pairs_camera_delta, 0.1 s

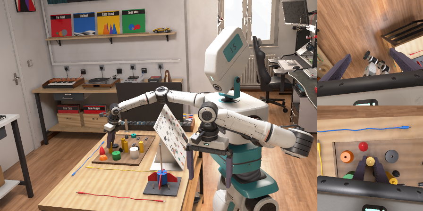R -311 254 1971, -18 89 41, 41 -31 86, 24. L 183 267 1107, 7 95 31, -87 -9 48, 128. Base. Camera 890, -7 -95 -31

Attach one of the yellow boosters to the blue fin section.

R: position x=+0 y=-8 z=-3 rotation rx=+0.0 ry=+0.0 rz=+0.1 grip=-24
